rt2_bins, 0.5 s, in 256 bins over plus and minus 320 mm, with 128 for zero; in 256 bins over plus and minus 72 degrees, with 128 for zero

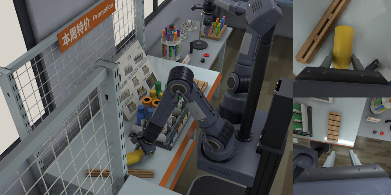R 336 -461 343, 0 0 -100, 26 -97 0, 45. L 407 290 30, 33 11 -94, 76 -62 20, 57. Base. Camera -113 1234 1278, 35 -69 -64, -90 -43 -2

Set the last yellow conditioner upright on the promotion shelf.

0 128 128 128 128 128 128 150 128 128 140 123 132 132 145 128 128 128
